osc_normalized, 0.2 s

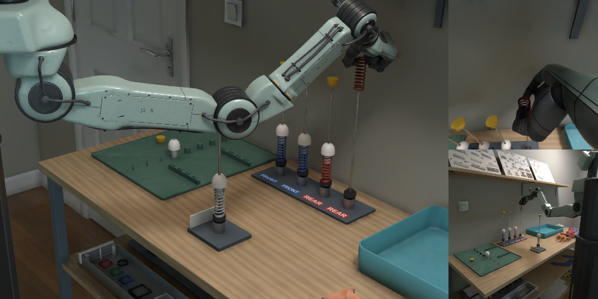R 797 346 415, -22 58 -79, 93 37 1, 11, tips 23 35 128, 23 76 131, 8 54 76, -13 52 68. Base. Camera 432 -1399 947, 1 92 -40, 100 -1 1

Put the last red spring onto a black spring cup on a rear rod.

[-0.003, 0.006, -0.149, 0.000, 0.000, 0.000, 1.00, 0.000, 0.000, 0.000, 0.000, 0.000, 0.000, 0.000, 0.000, 0.000, 0.000, 0.000, 0.000, 0.000, 0.000, 0.000]
